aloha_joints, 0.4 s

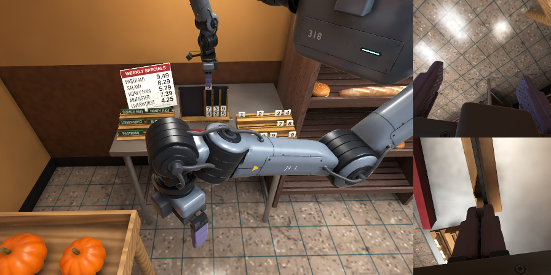R joints -43 110 -70 111 25 -4 -44, -8 -593 225, 0 0 -100, -64 -77 0, 7. L joints 38 -16 -20 75 0 -115 25, 569 -3 392, 0 0 -100, 0 -100 0, 94. Torso joints 669. Base. Camera 696 232 857, -47 -57 -68, -76 65 -2
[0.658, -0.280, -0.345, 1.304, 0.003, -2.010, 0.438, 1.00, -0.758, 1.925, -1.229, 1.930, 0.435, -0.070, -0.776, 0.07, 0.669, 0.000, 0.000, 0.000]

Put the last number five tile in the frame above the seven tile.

[0.658, -0.280, -0.346, 1.304, 0.004, -2.010, 0.438, 1.00, -0.756, 1.908, -1.216, 1.917, 0.419, -0.073, -0.779, 0.23, 0.669, 0.000, 0.000, 0.000]
